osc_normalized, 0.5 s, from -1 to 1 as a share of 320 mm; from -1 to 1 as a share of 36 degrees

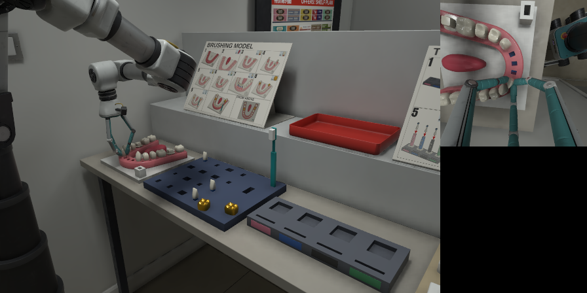R 467 5 34, 4 -6 -100, -63 77 -7, 8, tips 0 -18 201, 6 3 198, -5 3 198. Base. Camera -445 -721 466, 88 32 -36, 33 -94 -3

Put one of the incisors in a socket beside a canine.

[0.000, 0.000, 0.000, 0.000, 0.000, 0.000, 0.85, 0.000, -0.033, 0.003, 0.024, 0.018, 0.004, -0.026, 0.013, 0.002, 0.000, 0.000, 0.000]
